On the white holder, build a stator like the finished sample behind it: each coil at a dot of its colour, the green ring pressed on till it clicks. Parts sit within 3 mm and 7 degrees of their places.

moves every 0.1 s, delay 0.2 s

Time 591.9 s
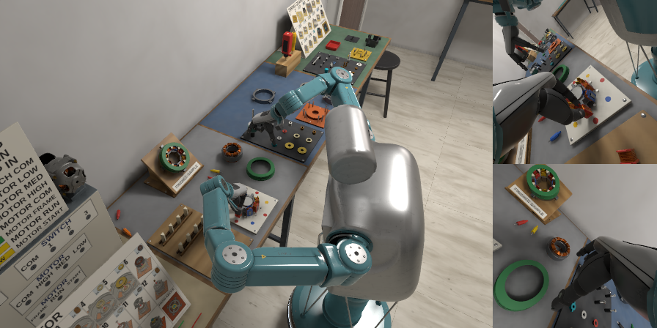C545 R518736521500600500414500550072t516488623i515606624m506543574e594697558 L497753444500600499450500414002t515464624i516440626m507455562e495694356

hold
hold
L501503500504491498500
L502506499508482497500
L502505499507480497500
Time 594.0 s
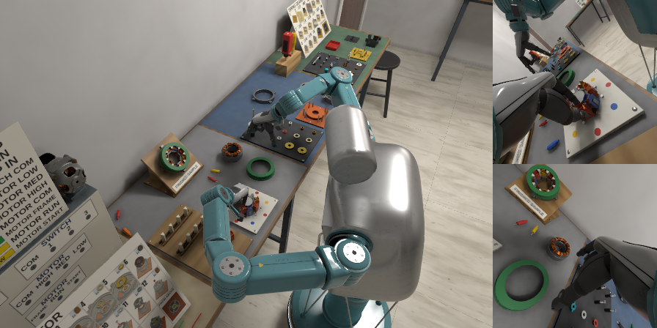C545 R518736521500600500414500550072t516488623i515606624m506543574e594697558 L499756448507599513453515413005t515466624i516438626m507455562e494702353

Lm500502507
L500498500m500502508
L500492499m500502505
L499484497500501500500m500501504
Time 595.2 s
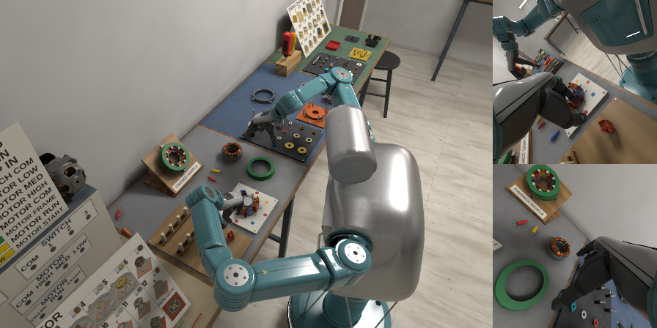C545 R518736521500600500414500550072t516488623i515606624m506543574e594697558 L492747429503600504431505427013t515473624i515433626m506457573e497698346

L498500493499503501500
hold
hold
hold
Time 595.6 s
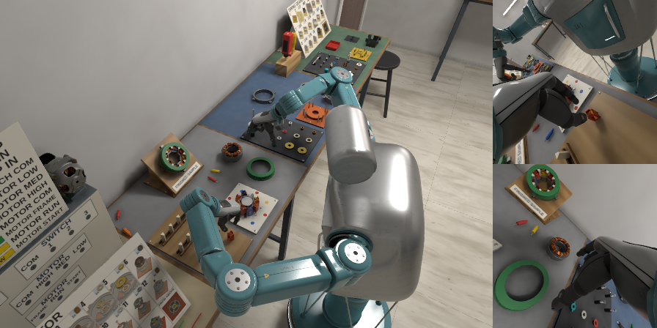C545 R518736521500600500414500550072t516488623i515606624m506543574e594697558 L490747422500600501424500435014t515473624i515433626m506456574e497698344

hold
L500505500500499500500
L500511500500498500500
L500517499500498500500
L500519499500498500500t500497500i500503500
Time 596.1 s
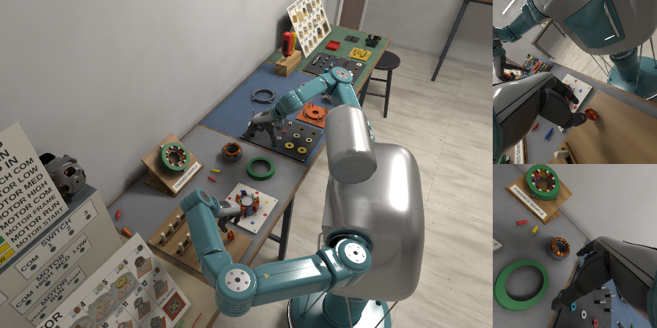C545 R518736521500600500414500550072t516488623i515606624m506543574e594697558 L490748422500600500425500434014t515473624i515433626m506456574e497698344

L500515500t500495500i500506500
L500510500t500495500
Lt500495500i500506500
Lt500495500i501506500
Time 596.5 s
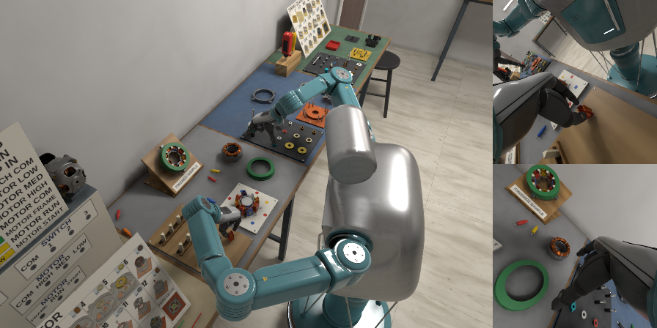C545 R518736521500600500414500550072t516488623i515606624m506543574e594697558 L490755421500600500427500432009t515470624i515437626m506456574e497702343

L500500500t500496500i501505500
Lt500498499i500503499
Lt501494498i501507497m500500499
Lt501490497i502511496m500500497
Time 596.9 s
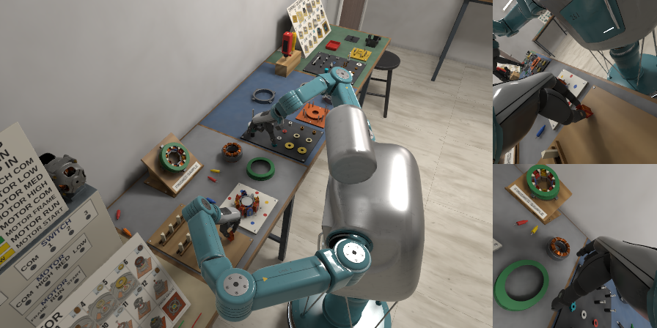C545 R518736521500600500414500550072t516488623i515606624m506543574e594697558 L490756422500600500427500432004t515467625i516441626m506456574e497702343

L500499500t501488496i502512496
L500491500t501487496m500500497
L500482501m500500497
L502473505m500500497e501485503
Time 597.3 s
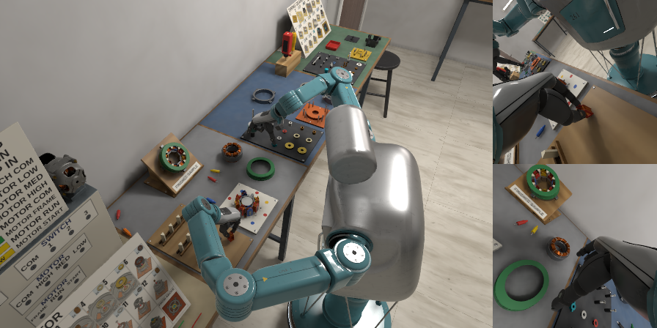C545 R518736521500600500414500550072t516488623i515606624m506543574e594697558 L490756421500600500426500432002t515466624i516442625m506456571e497702343

L505469512499498500500m500500497e500482508
L512476526499495500500e497484518
L518488541500493499500m500500497e495488526
L523496553500491499500e494490536
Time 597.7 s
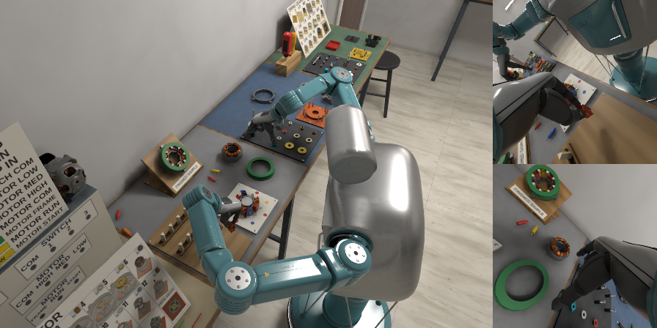C545 R518736521500600500414500550072t516488623i515606624m506543574e594697558 L492744425499600500428499430002t515466624i516442625m506456568e497697344

L526499559500489500500e495490542
L527500560501489500500m500500497e498488545
L526501559501490500500e501489547
L523503552501491500500e504490542
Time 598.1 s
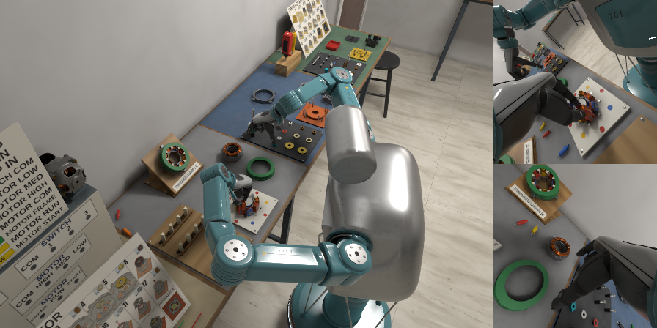C545 R518737521500600500414500550072t516488623i515606624m506543574e594697558 L502742448500600499438499421002t515466624i516442625m506456566e495692359

L519509542501492501500
L512518527501494501500
L505527514501497500500
L501524505
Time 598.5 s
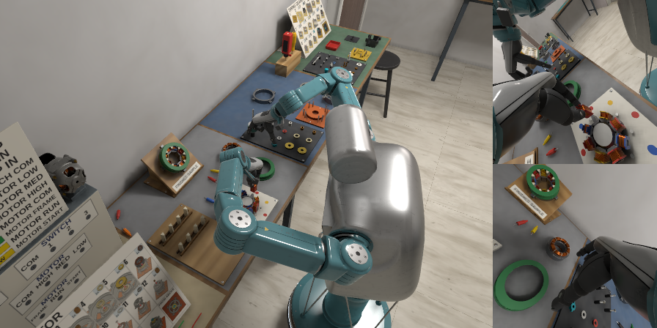C545 R518736521500600500414500550072t516488623i515606624m506543574e594697558 L511745468500600499448499414002t515466624i516442625m506456563e496688377

L500517501
L500508500
hold
L500500500
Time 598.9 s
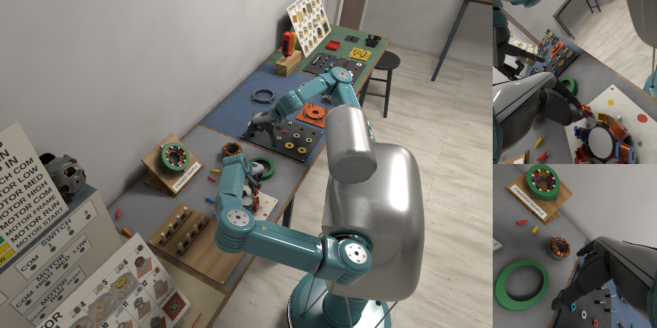C545 R518736521500600500414500550072t516488623i515606624m506543574e594697558 L512754470500600500450500414002t515466624i516442625m506456563e496692381

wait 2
L498503499499490501500e503486498
L496505498498480501500
L496503497498479501500
L497501497499483501500
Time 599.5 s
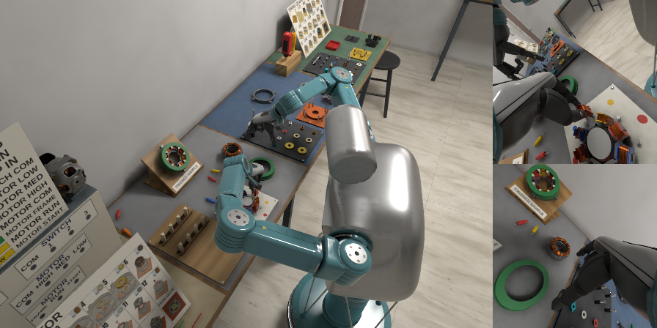C545 R518737521500600500414500550072t516488623i515606624m506543574e594697558 L511755470500600499455499411002t515466624i516442625m506456563e496691381

L499500497500490500500
L502500497500498500500
L501500497499506500500
L499500497499513501500
